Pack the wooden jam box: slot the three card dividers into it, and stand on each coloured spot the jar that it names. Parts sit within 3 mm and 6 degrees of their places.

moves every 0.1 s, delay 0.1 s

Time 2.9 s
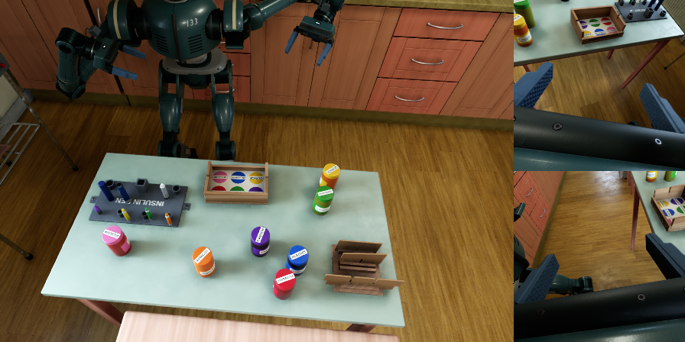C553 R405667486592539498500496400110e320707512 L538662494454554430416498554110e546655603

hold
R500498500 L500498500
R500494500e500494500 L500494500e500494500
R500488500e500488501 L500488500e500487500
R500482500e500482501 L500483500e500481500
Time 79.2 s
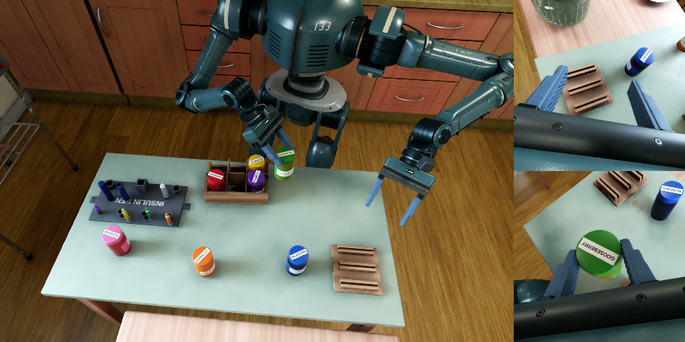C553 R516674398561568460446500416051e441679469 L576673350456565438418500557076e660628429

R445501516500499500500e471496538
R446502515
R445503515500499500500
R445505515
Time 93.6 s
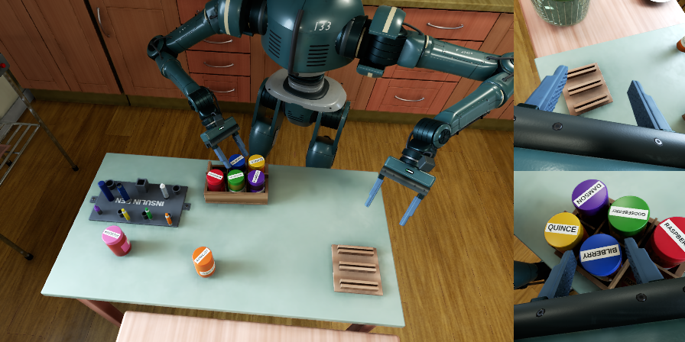C553 R486700416550567446426501432070e418666509 L576673350456565438418500557076e660628429

R477466482499511500500
R463475472499515500500
R454485466500518500500
R452491463500518500500
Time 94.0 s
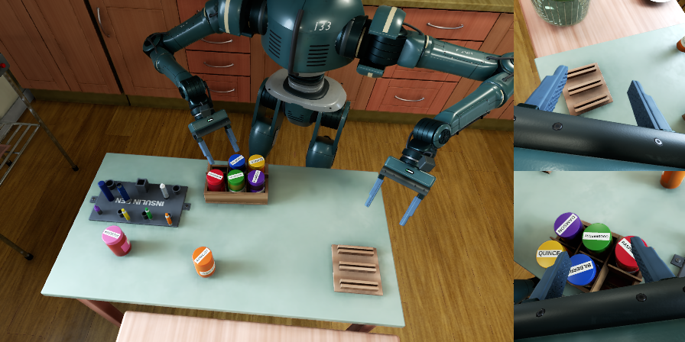C553 R473689406539567437415500448076e416663506 L576673350456565438418500557076e660628429

R451496462500518500500
R451499464500518500500
R450499464499518500500
R450499464499518500500
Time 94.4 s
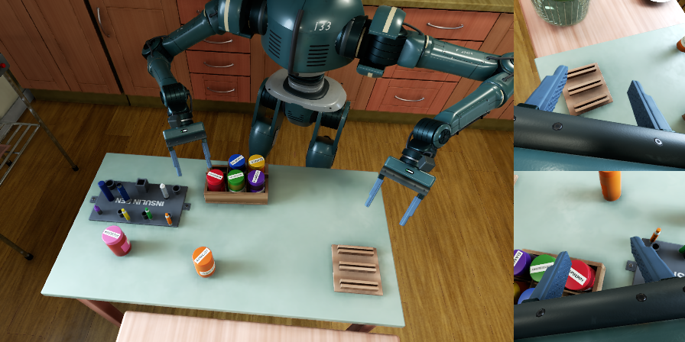C553 R452688390522567429404501471076e417664499 L576673350456565438418500557076e660628429

R451499464499518500500e504501477
R451500465500518500500
R450501465500519500500
R450503465500519501500
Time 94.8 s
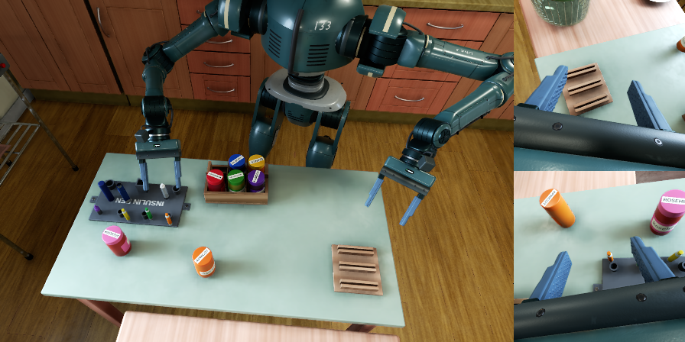C553 R432688375503567426400501497076e419665489 L576673350456565438418500557076e660628429

R451505465500518501500
R452508466500518500500
R456513470499517500500
R461517474499515501500
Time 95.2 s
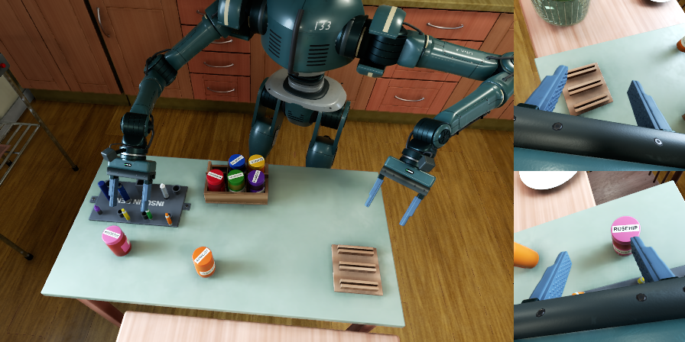C553 R412692361484567428402501522076e424665475 L576673350456565438418500557076e660628429

R473516482500511501500
R484512489500507501500
R494507495500504501500
hold
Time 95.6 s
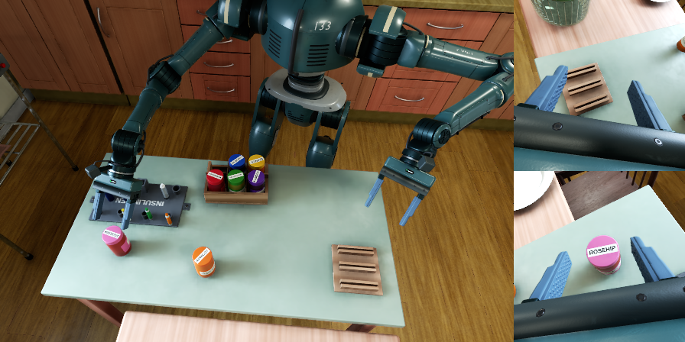C553 R404697356475567430406500533076e427665469 L576673350456565438418500557076e660628429

hold
hold
R499503498
R498507495
